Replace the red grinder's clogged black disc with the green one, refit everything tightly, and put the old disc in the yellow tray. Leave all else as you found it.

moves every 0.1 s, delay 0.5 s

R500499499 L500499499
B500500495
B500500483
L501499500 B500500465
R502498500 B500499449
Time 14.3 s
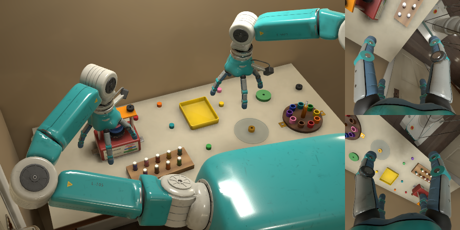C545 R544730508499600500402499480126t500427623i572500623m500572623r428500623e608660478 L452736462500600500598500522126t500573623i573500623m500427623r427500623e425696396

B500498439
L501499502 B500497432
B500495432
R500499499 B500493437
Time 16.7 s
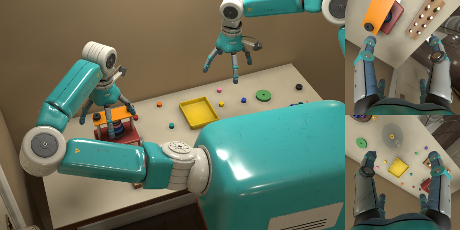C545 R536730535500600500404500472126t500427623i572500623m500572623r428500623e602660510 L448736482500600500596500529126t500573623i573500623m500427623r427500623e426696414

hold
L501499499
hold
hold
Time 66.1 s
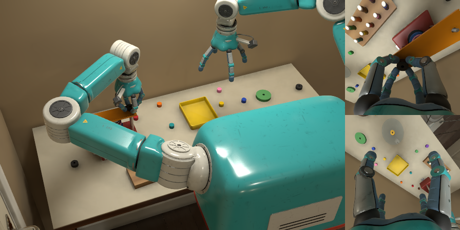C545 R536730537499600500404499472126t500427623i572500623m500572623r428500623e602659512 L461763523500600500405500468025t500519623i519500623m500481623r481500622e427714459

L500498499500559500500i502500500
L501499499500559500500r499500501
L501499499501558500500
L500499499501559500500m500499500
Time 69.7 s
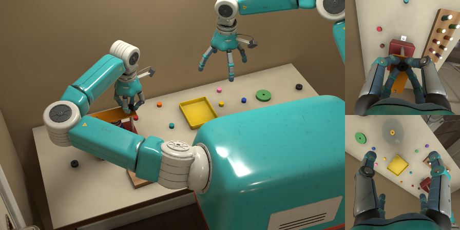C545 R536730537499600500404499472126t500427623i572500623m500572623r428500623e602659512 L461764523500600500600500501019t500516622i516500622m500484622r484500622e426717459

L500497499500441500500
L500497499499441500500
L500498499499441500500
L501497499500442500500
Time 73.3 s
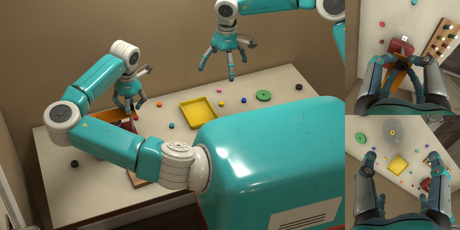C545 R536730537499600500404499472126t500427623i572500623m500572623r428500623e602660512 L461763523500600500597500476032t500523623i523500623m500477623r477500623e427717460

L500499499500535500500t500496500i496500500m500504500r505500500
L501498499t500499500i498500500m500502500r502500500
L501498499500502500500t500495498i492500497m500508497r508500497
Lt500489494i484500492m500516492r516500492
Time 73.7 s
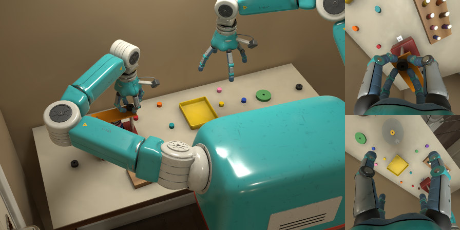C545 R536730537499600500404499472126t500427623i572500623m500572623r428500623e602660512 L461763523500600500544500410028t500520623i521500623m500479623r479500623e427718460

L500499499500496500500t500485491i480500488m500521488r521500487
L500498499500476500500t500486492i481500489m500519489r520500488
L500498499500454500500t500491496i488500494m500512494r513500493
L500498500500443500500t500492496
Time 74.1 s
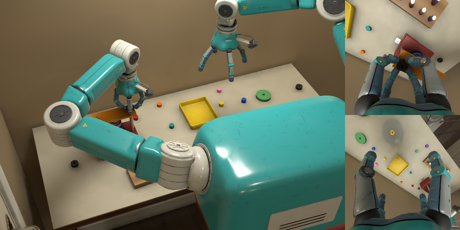C545 R536730537499600500404499472126t500427623i572500623m500572623r428500623e602660512 L461763523500600500514500401022t500518623i518500623m500482623r482500623e427718460

L500497500500442500500
L500498499500441500500e499495499
L500498499500441500500
L500498499500441500500
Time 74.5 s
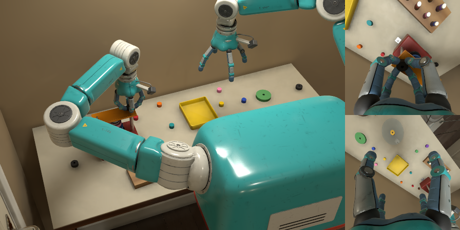C545 R536730537499600500404499472126t500427623i572500623m500572623r428500623e602660512 L461763523500600500547500412019t500516622i516500622m500483622r484500622e427718460

L500498499500441500500
L500498499499441500500
L500498499499441500500
L500498499500442500500
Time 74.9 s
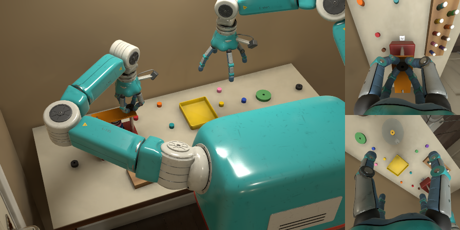C545 R536730537499600500404499472126t500427623i572500623m500572623r428500623e602660512 L461763523500600500598500479019t500516622i516500622m500483622r484500622e426717459

L500498499500442500500
L500498499499441500500
L500498499499441500500
L500498499500441500500e500496499
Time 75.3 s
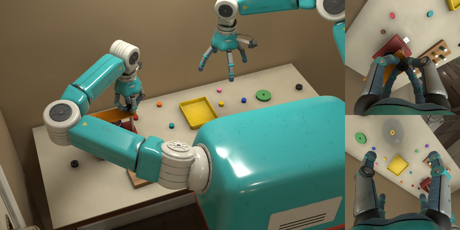C545 R536730537499600500404499472126t500427623i572500623m500572623r428500623e602660512 L461763523501600500578500562019t500516622i516500622m500483622r484500622e427717459

L500498499500441500500
L500498499499441500500
L501498499499442500500
L501498499499441500500
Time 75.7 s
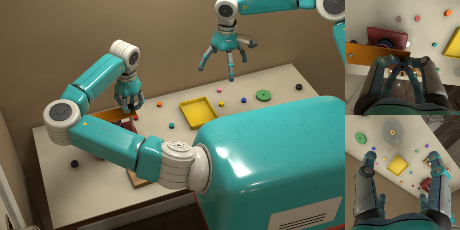C545 R536730537499600500404499472126t500427623i572500623m500572623r428500623e602660512 L461763523500600500503500600019t500516622i516500622m500483622r484500622e427716459

L500498499500441500500
L501497499500441500500
L501497499499441500500e501495501
L501496499499442500500
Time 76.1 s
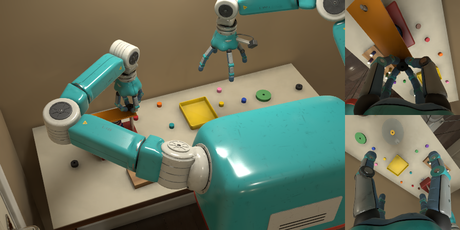C545 R536730537499600500404499472126t500427623i572500623m500572623r428500623e602660512 L461763523500600500425500566019t500516622i516500622m500483622r484500622e427715459

L501495499500445500500i488501494m499512494r513501493
L500496499500465500500t500490495i487501493m499513493r514501493
L500499499500487500500t500489494i484501492m499515492r516501491
Lt500490495i487501493m499513493r514501493
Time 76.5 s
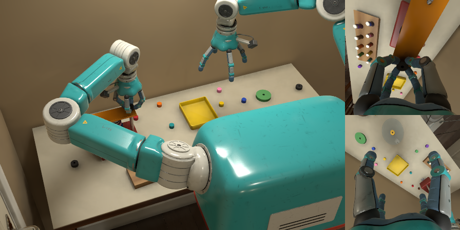C545 R536730537499600500404499472126t500427623i572500623m500572623r428500623e602660512 L461763523500600500401500485019t500516622i516500622m500483622r484500622e427714459

Lt500491495i488501494m499512494r513501493
L500498499t500491496i488501494m499512494r513501494
L500494499i488501494m499512494r513501494
L499490499
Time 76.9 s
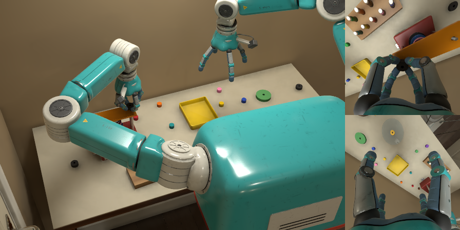C545 R536730537499600500404499472126t500427623i572500623m500572623r428500623e602660512 L461762523500600500422500437019t500516622i516500622m500484622r484500622e427713459

L496483499500501500500
L488477497500504500500i488501494m499512494r513501493
L470477495500508500500i488501494m499512494r513501493
L453482492500513500500i488501494m499512494r513501493
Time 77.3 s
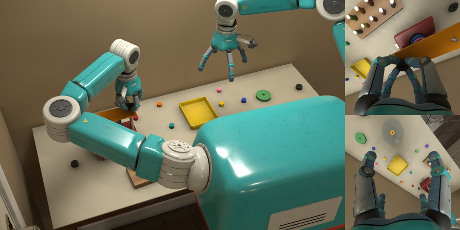C545 R536730537499600500404499472126t500427623i572500623m500572623r428500623e602660512 L461762523500600500422500437019t500516622i516500622m500483622r484500622e427713459

L442493490500519500500i488501494m499512494r512501494
L439504490500525500500i488501494m499512494r512501494
L441517491501532500500t500490495i486501493m499513493r513501493
L445528491501537501500t500489494i484501492m499515492r516501492
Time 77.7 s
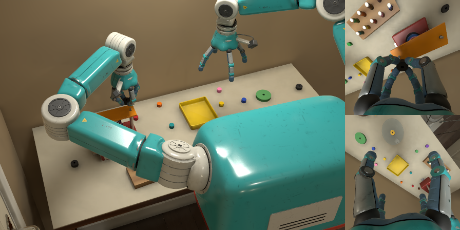C545 R536730537499600500404499472126t500427623i572500623m500572623r428500623e602660512 L455754522500600500418500442019t500516622i516500622m500483622r484500622e426709456

L453538492501540501500t500487493i482501490m499517491r518501490
L461546494501541500500i481501489m499518490r519501489
L469553495501538500500i481501490r518501490
L477556496501532501500i481501490m499518491r518501490e499519501
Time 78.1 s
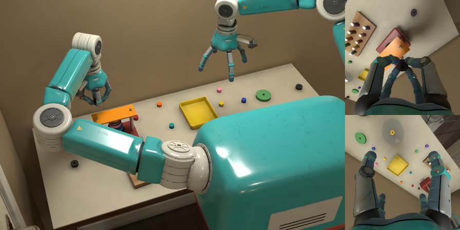C545 R536730537499600500404499472126t500427623i572500623m500572623r428500623e602660512 L429755518501600500403501475019t500516622i516500622m500483622r484500622e423710446

L486555497501525501500i482501490m499518491r518501490
L491551498500520501500i482501490m499518491r518501490
L496540499500514500500i482501490m499518490r518501490
L499527500501508500500t500491496i488502494m499512494r512502494
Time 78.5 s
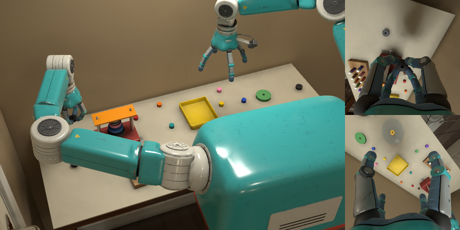C545 R536730537499600500404499472126t500427623i572500623m500572623r428500623e602660512 L411775515501600500405501532019t500516622i516500622m500484621r484500622e422717443

L500516499i488502494m499512494r512502494
L501508499t500493497i491501496m499509496r509501496
L501504499500500500500t500497499i496500499m500503499r503500499
L500503500t500501500i501500500m500499500r499500500
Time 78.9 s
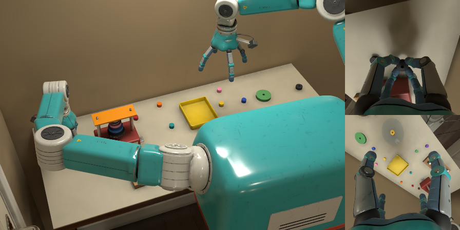C545 R536730537499600500404499472126t500427623i572500623m500572623r428500623e602659512 L406797514501600500419501559019t500516622i516500622m500484622r484500622e422726445

Lt500502500i502500500m500498500r498500500
Lt500503500i503500500m500497500r497500500
hold
hold
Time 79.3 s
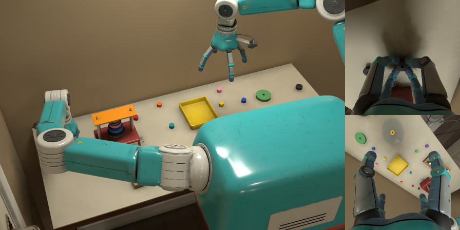C545 R536730537499600500404499472126t500427623i572500623m500572623r428500623e602659512 L406803514500600500421500562020t500516623i517500622m500483622r484500622e422729446

Lt500503500i502500500m500498500r498500500
L501496499i502500500r497500500
L501494499i503500501m500498501r497500501
L500490500t500502501
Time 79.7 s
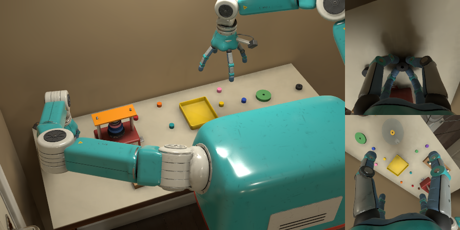C545 R536730537499600500404499472126t500427623i572500623m500572623r428500623e602659512 L406804514500600500421500562026t500519623i519500622m500480622r481500622e422729446

L500484499
L500476499t500501500m500499500
L500463499
L500451499
L500444499
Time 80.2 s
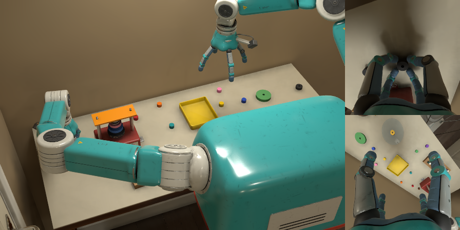C545 R536730537499600500404499472126t500427623i572500623m500572623r428500623e602659512 L406802514500600500421500562031t500522623i522500623m500478623r477500623e422728446

L503442499499503500500t500504500i505500500m500496500r495500500
L513447500500511501500t500513500i513500500m500487500r487500500
L526455502500522500500t500520500i521500500m500479500r479500500
L540466503500537500500t500525500i525500500m500474500r475500500
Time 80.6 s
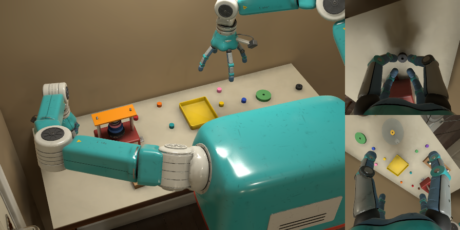C545 R536730537499600500404499472126t500427623i572500623m500572623r428500623e602659512 L406790514500600500421500562033t500523623i523500623m500477623r477500623e421722444

L551476503500549500500i519500500
L557487503500555500500
L558495504500555500500e503499513
L552504504500547500500
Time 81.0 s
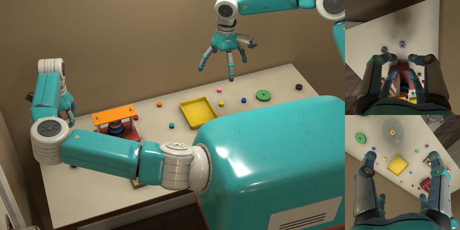C545 R536730537499600500404499472126t500427623i572500623m500572623r428500623e602659512 L410767514500600500429499570047t500531623i530500623m500470623r470500623e422713442

L543510503500537500500
L526514501500522499500r499500500
L511515500500510499500
L503512499
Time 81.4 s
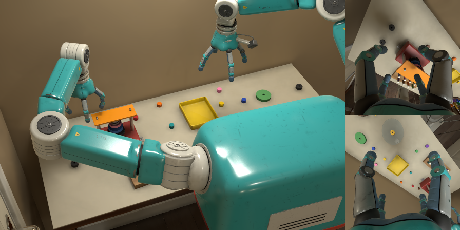C545 R536730537499600500404499472126t500427623i572500623m500572623r428500623e602660512 L432759516500600500494500600090t500552623i551500624m500449623r449500623e423711446

L501507499t500495500i496500500m500504500r504500500
L500504499t500488500i489500500m500512500r512500500
L500502499t500488500i489500500m500512500
Li490500500m500511500r510500500
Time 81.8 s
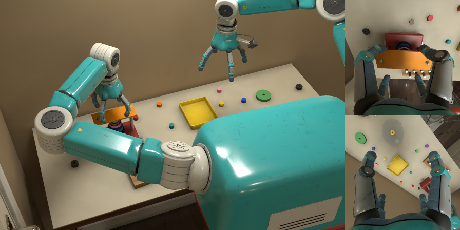C545 R536730537499600500404499472126t500427623i572500623m500572623r428500623e602660512 L448763518500600500540500592091t500552623i552500623m500448623r448500623e423714450

Lt500501500i499500500m500501500r501500500
Lt500495499i491500499m500509499r509500499
Lt500488498i483500497m500517497r517500497
Lt500485497i478500495m500522495r522500495
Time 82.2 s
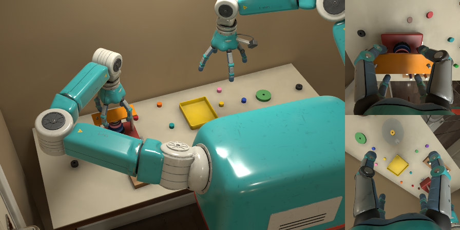C545 R536730537499600500404499472126t500427623i572500623m500572623r428500623e602660512 L448767518500600500541500591078t500545623i546500623m500454623r454500623e423716450

L500496500
L500491500m500520496
L500484499
L497479498500496500500
L486478495500481500500
L473481490500464500500
L459488486500451500500
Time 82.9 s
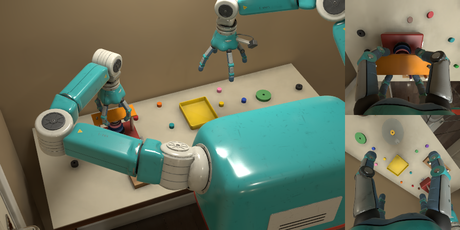C545 R536730537499600500404499472126t500427623i572500623m500572623r428500623e602660512 L448766518500600500541500591071t500542623i542500623m500458623r458500623e423715450

L448496482500445500500
L445506481500443500500
L447515482500444500500
L456528485499448500500
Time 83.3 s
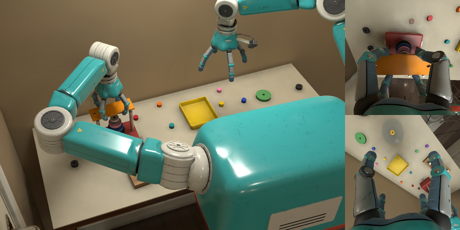C545 R536730537499600500404499472126t500427623i572500623m500572623r428500623e602660512 L442758516500600500514500599071t500542623i542500623m500458623r458500623e423711446

L466539489499454500500
L482549494500472501500e498512500
L495555497500489501500e499514502
L500554499
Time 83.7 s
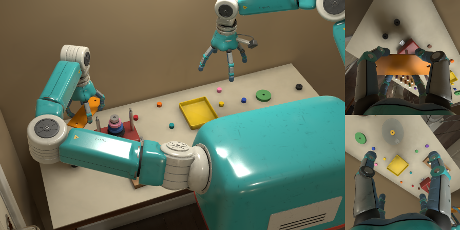C545 R536730537499600500404499472126t500427623i572500623m500572623r428500623e602660512 L419760508501600501436500576071t500542623i542500623m500458623r458500623e421710435

L501548500
L501536500
L501524499
L501514499
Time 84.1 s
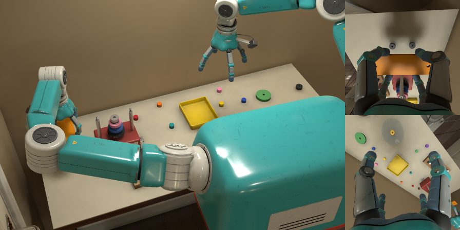C545 R536730537499600500404499472126t500427623i572500623m500572623r428500623e602660512 L409778505500600500409500541071t500542623i542500623m500458623r458500623e421715434

L500508500t500490498i485501497m500515497r515501497
L500505500t500497500i495500500m500505500r505500500
L500502499t500501500i501500500m500499500r499500500
Lt500502500i502500500m500498500r498500500
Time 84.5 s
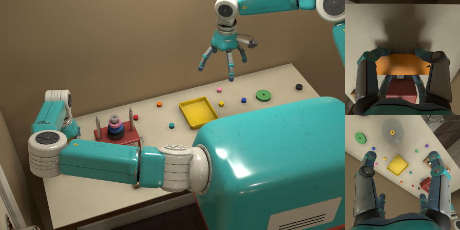C545 R536730537499600500404499472126t500427623i572500623m500572623r428500623e602660512 L410797505500600500409500541071t500542623i542500623m500458623r458500623e420722437

L501501499500500499500t500503500i503500500m500497500r497500500
Lt500504500i504500500m500496500r496500500
L500499499t500506500i506500500m500494500r494500500
hold
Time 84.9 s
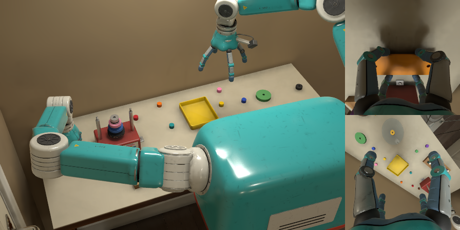C545 R536730537499600500404499472126t500427623i572500623m500572623r428500623e602660512 L409801505499600500409499541075t500544623i544500623m500456623r456500623e420723438

Lt500503500i503500500m500497500r497500500
Lr499500500
hold
hold
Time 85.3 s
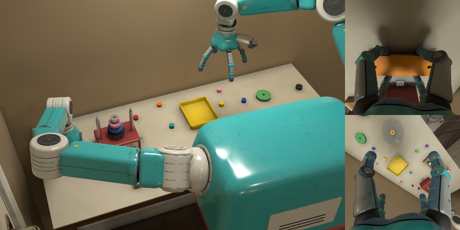C545 R536730537499600500404499472126t500427623i572500623m500572623r428500623e602660512 L410802505500600500409500541082t500548623i548500623m500452623r452500623e420723437

hold
L501497500
L501495500
L500492499
L500485499500501500500
L500478499500504500500t500498500i499500500m500502500r502500500
L501472500500517501500t500489500i490500500m500510500r510500500
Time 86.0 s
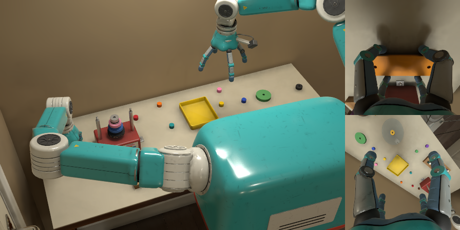C545 R536730537499600500404499472126t500427623i572500623m500572623r428500623e602660512 L410801505500600500409500541088t500551623i550500623m500450623r449500623e420723437

L502467500501533501500t500488500i488500500m500512500r512500500
L503466500501546500500t500490500i488500500m500512500r512500500
L503466500500554500500t500489500i488500500m500512500r512500500
L505467501500557500500t500489500i488500500m500512500r512500500
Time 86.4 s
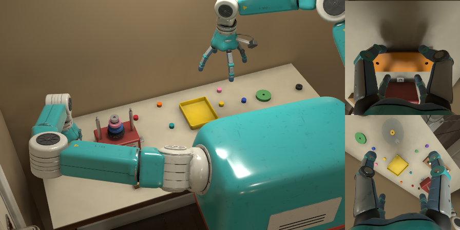C545 R536730537499600500404499472126t500427623i572500623m500572623r428500623e602660512 L409796505500600500410500543087t500551623i550500623m500450623r450500623e420721436

L507467501500558500500t500488500i488500500m500512500r512500500
L509467502500558500500t500498499i495500499m500504499r504500499
L511468503500558500500t500499500i498500500m500501500r501500500e501490502
L513470504501558500500t500499500i498500500m500501500r502500500e501490504
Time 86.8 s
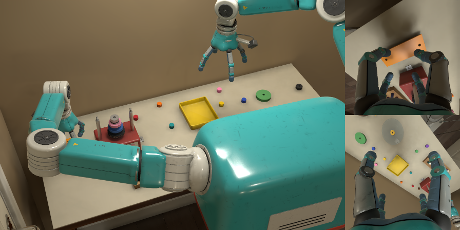C545 R536730537499600500404499472126t500427623i572500623m500572623r428500623e602660512 L410782505500600500453500588061t500537623i538500623m500463623r463500623e420716434

L516471505501558500500t500494499i493500498m500507498r507500498e501493504
L520475505500558500500t500500501i499500500m500501500r501500500e501497506
L523477506500558500500t500499500i498500500m500501500r501500500e502495510
L526482507500558500500t500497499i494500499m500505499r505500499e502497511
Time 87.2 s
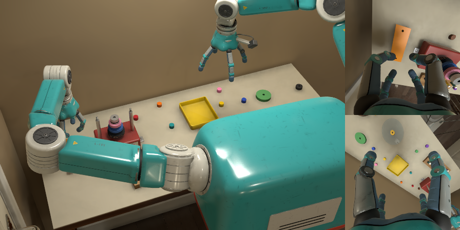C545 R536730537499600500404499472126t500427623i572500623m500572623r428500623e602660512 L414768506500600500536500593044t500529623i528500623m500471623r471500623e421712434

L529487509500558500500t500499500i501500500m500499500r499500500
L530494509501558500500t500497499i496500499m500504499r504500499
L530501509501558500500t500501501i501500501m500498501r498500501
L530507509500558500500t500498499i495500499m500504499r504500499
